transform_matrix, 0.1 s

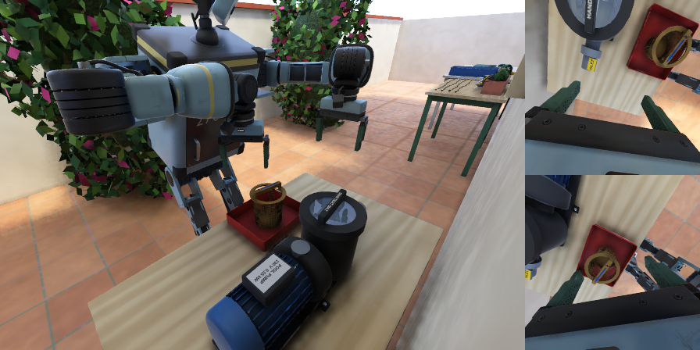R 332 -87 281, 1 1 -100, -78 -62 -1, 110. L 498 131 326, 0 -1 -100, -100 -8 0, 110. Base. Camera 800 -475 592, -62 60 -50, 71 71 -3
right matrix: 0.622 -0.783 0.008 0.332 -0.783 -0.622 0.006 -0.087 0.001 -0.010 -1.000 0.281; gripper: 0.110
left matrix: 0.082 -0.997 0.001 0.498 -0.997 -0.082 -0.006 0.131 0.006 -0.001 -1.000 0.326; gripper: 0.110
base: 0.000 0.000 0.000

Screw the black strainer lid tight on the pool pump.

done
